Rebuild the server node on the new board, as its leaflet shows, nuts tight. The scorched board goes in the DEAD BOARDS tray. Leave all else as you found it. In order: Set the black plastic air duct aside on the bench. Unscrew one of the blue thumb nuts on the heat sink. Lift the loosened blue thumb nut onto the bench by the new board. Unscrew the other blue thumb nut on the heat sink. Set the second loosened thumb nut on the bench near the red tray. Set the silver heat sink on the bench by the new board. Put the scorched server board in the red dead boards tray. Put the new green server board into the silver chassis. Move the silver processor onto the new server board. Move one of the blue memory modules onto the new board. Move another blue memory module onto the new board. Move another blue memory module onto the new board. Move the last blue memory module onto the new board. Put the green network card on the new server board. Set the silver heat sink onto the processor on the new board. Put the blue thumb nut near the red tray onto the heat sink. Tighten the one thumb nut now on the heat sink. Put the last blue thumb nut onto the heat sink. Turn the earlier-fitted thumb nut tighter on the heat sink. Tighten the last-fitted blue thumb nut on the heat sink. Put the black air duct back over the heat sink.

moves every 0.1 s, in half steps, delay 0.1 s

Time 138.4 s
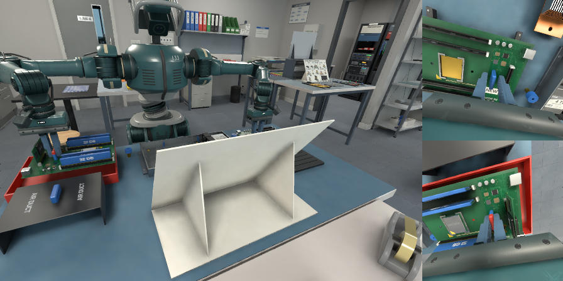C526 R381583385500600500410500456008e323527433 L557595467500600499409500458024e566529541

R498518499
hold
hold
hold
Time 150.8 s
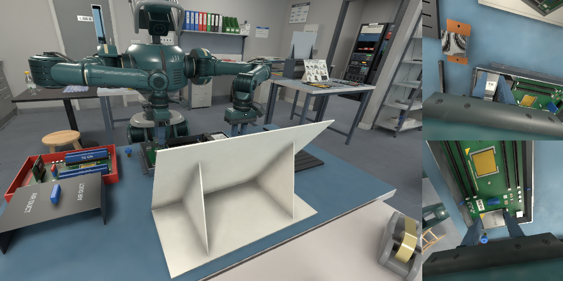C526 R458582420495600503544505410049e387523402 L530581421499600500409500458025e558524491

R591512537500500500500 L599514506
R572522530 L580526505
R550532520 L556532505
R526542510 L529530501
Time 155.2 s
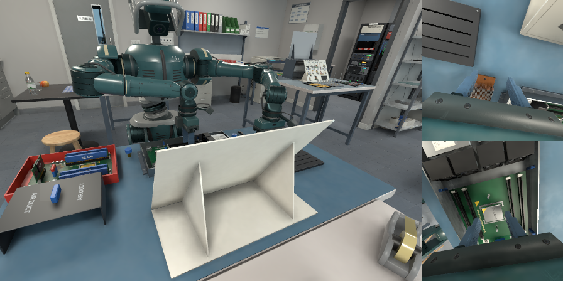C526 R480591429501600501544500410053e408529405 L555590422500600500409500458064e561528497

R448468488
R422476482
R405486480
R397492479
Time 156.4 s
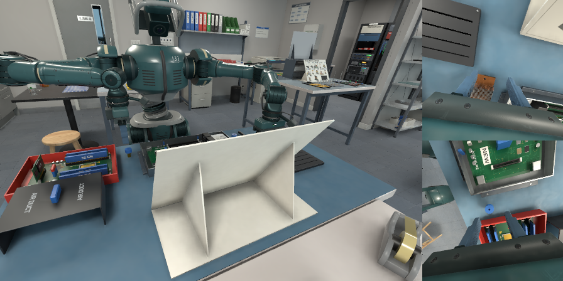C526 R424583417501600501544500410053e348525412 L555590422500600500409500458064e561529497

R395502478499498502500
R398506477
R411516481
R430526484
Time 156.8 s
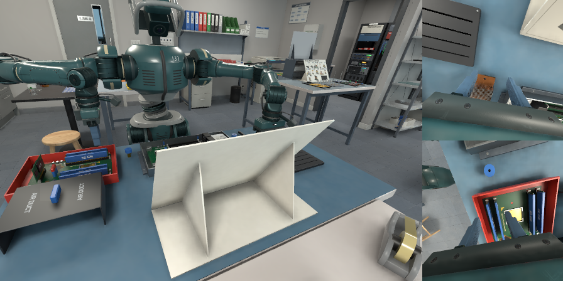C526 R399583412501600501545500410053e327527429 L555590422500600500409500458064e561529497

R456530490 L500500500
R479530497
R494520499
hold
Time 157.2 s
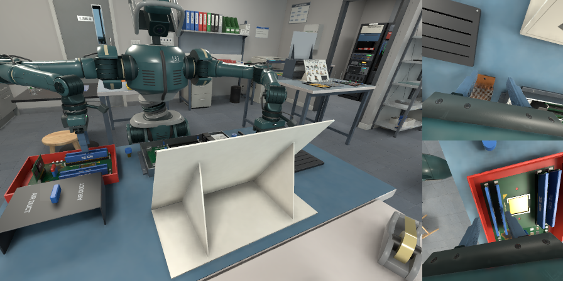C526 R391589410501600501545500411053e320529438 L555590422500600500409500458064e561529497

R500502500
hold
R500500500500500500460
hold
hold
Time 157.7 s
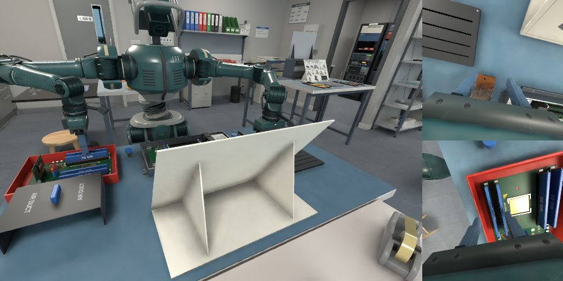C526 R391590410501600501545500411048e320529438 L555590422500600500409500458064e561529497

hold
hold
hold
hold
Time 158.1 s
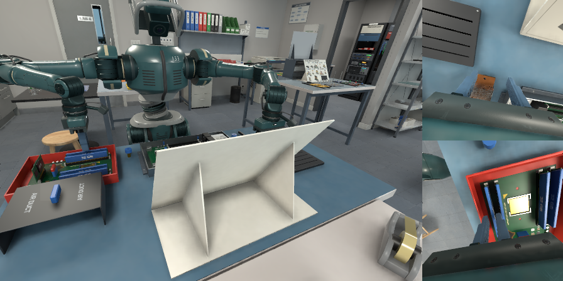C526 R391590410501600500545500410013e320529438 L555590422500600500409500458064e561529497

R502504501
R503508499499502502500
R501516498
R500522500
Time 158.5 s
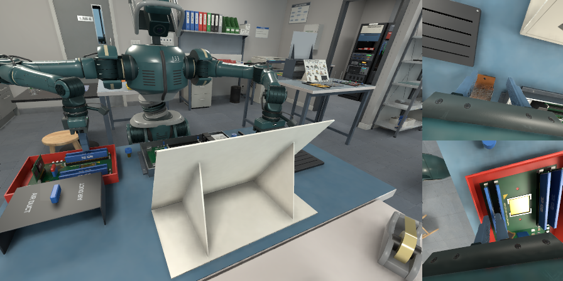C526 R391591410500600500544500410013e321529437 L555590422500600500409500458064e561529497

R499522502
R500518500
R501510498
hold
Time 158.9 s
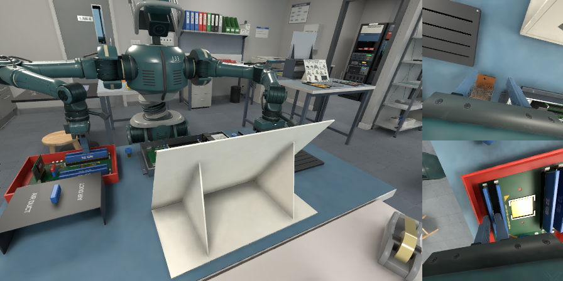C526 R391595410500600500544500410013e321530437 L555590422500600500409500458064e561529497

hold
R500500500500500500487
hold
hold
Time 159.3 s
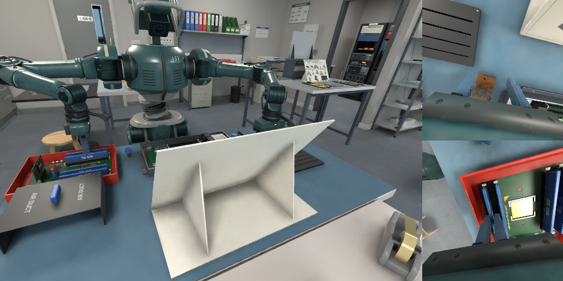C526 R391595410500600500544500410006e321530437 L555590422500600500409500458064e561529497

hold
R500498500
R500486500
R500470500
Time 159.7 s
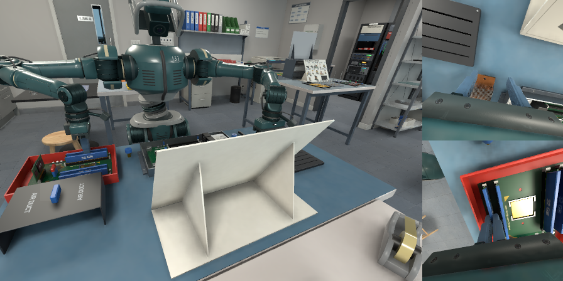C526 R391595410500600500544500410005e321530437 L555590422500600500409500458064e561529497

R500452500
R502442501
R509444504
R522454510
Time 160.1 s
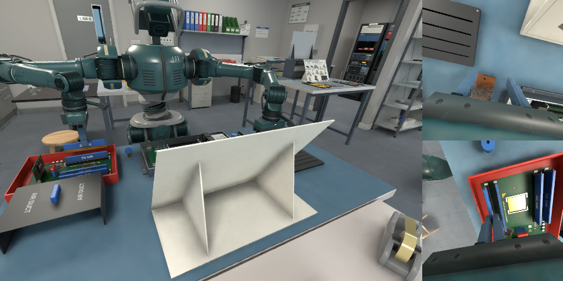C526 R391584410500600500544500410005e320529437 L555590422500600500409500458064e561529497

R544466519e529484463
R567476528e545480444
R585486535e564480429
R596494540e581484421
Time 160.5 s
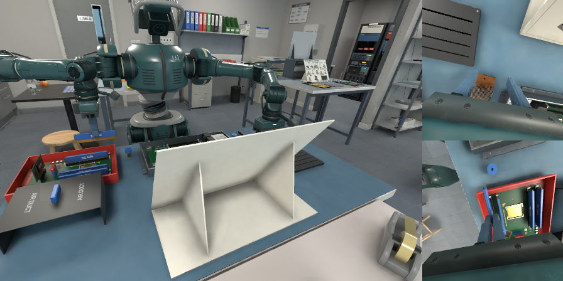C526 R402578415499600500544500410005e326526429 L555590422500600500409500458064e561528497

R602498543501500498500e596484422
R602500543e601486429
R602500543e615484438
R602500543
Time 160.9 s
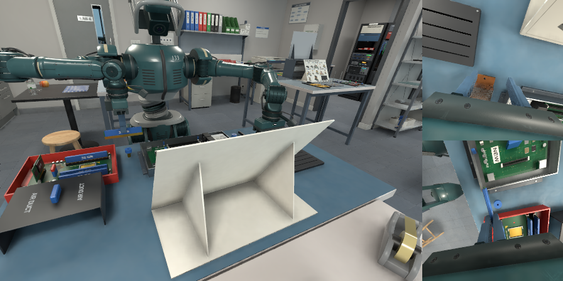C526 R424577424499600500544500410005e346522413 L555590422500600500409500458064e561528497

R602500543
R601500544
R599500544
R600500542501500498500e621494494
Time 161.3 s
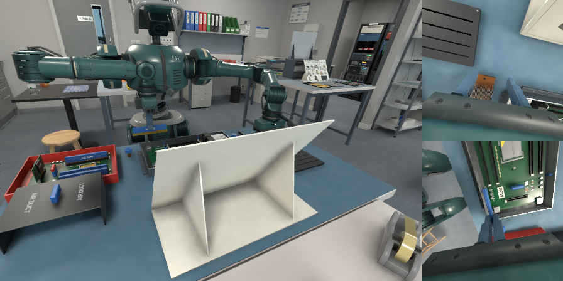C526 R445577433499600500544501410005e373520403 L555590422500600500409500458064e561528497

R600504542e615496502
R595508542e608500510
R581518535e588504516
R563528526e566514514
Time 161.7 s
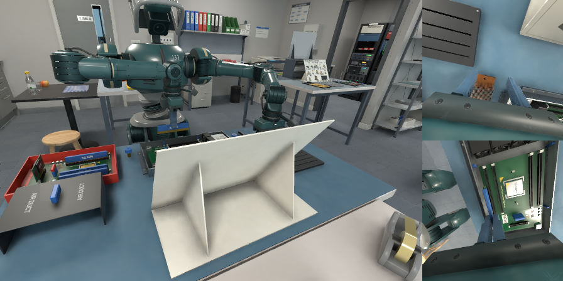C526 R466579442499600501544501410005e399519403 L555590422500600500409500458064e561528497

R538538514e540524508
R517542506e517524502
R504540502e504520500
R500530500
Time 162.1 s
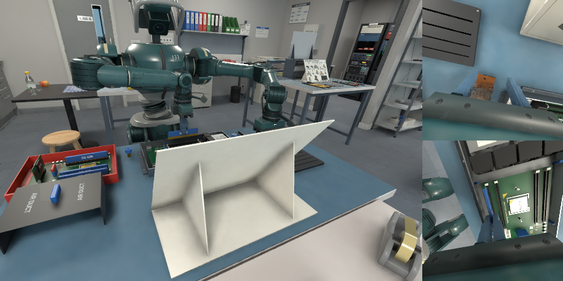C526 R473587445500600501544501410005e409523405 L555590422500600500409500458064e561528497

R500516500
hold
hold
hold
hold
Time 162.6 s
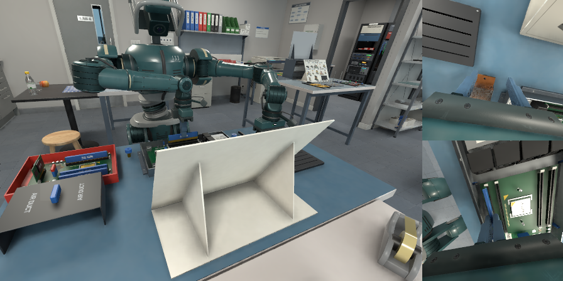C526 R473590445500600501544501410005e409525405 L555590422500600500409500458064e561528497

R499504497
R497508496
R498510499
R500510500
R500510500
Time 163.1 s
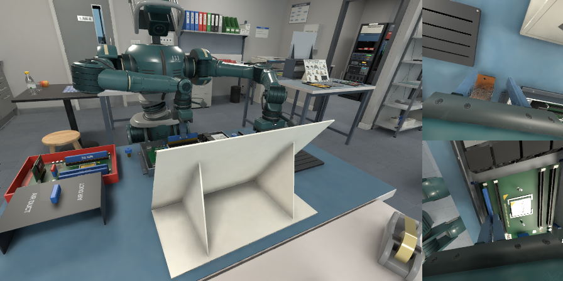C526 R473591445500600501544501410005e409526405 L555590422500600500409500458064e561528497

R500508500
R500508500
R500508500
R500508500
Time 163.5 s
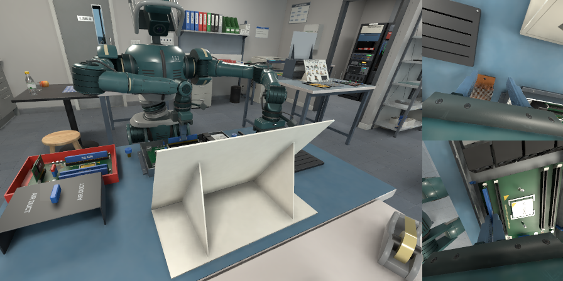C526 R473593445500600501544501410005e409527405 L555590422500600500409500458064e561528497

R500508500
hold
R500506500500500500500
hold
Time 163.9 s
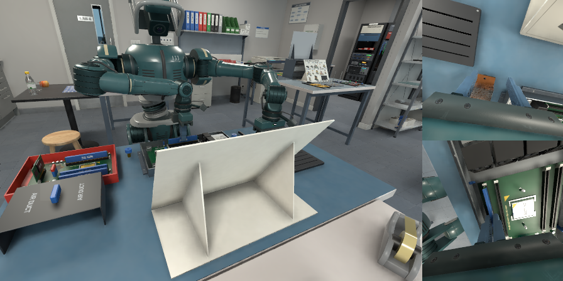C526 R473594445499600500544500410005e410528405 L555590422500600500409500458064e561528497

hold
R500500500
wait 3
R500500500500500500510
R500500500500500500508
hold
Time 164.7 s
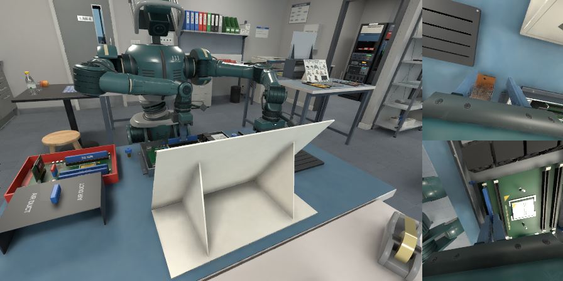C526 R473594445499600500544501410010e410528405 L555590422500600500409500458064e561528497

hold
hold
R500492500
R500480500
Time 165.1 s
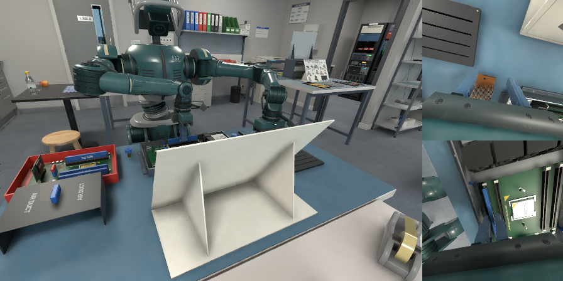C526 R473594445499600500544500410013e410528405 L555590422500600500409500458064e561528497

R498466499
R495456497
R480456490
R463464480
